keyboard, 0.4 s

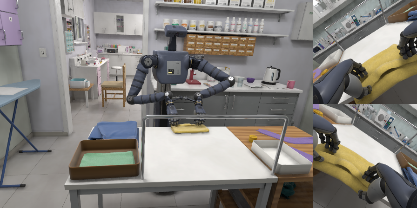R 166 588 1365, 14 99 -6, 15 -9 -99, 34, tips 15 22 124, 21 71 125, 4 71 125, -13 72 122, -28 74 109. L 323 581 1366, -12 97 -22, -11 21 97, 32, tips 15 -24 124, 21 -70 125, 4 -70 125, -12 -70 122, -27 -72 109. Base. Camera 614, 1 31 95, 100 -4 0

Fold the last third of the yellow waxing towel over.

R> index 0 0 1 L> a1 f8 w4
